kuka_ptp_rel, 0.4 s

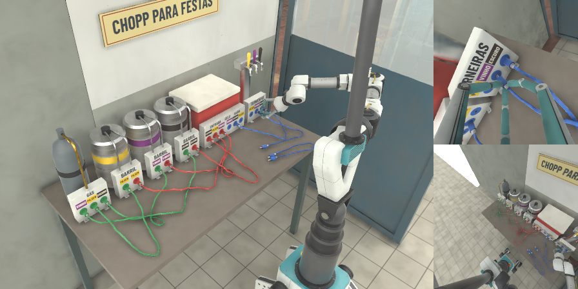R joints 95 74 -96 108 -125 49 48, 668 -348 855, 70 0 -72, -72 0 -70, 11, tips 0 -15 198, 11 4 199, -8 3 199. Torso joints 266. Base. Camera -389 1072 1973, 56 -56 -61, -70 -71 1

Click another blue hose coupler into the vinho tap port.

PTP_REL {A1 1.03, A2 -1.02, A3 -1.57, A4 -1.67, A5 0.43, A6 -0.91, A7 -1.74}
GRIP(0.0)
SET_torso({t1 1.4})
